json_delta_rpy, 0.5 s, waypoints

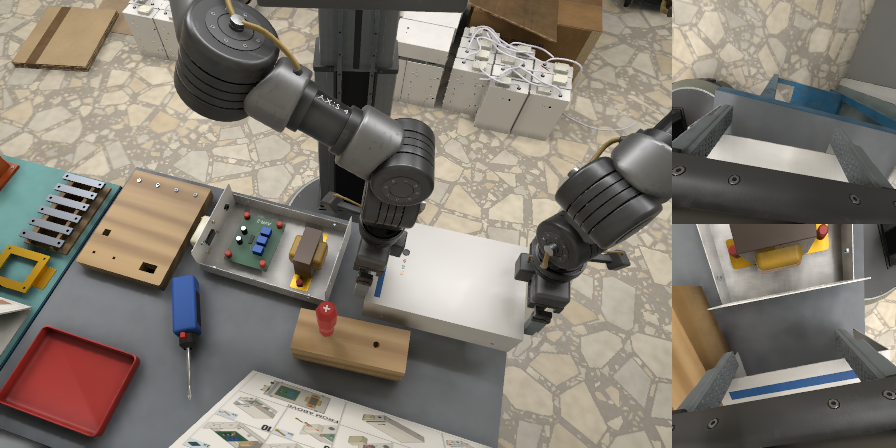R 486 31 88, -2 -9 -100, -98 21 0, 109. L 538 309 90, 2 9 -100, 98 -21 0, 109. Base. Camera 826 -11 794, -51 -2 -86, -5 100 0

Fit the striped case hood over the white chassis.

{"right": {"position": {"x": -13.8, "y": -41.0, "z": 72.2}, "rotation": {"roll": 1.1, "pitch": -0.3, "yaw": -0.6}}, "left": {"position": {"x": -14.1, "y": -59.0, "z": 70.5}, "rotation": {"roll": -0.8, "pitch": 0.2, "yaw": -0.4}}}
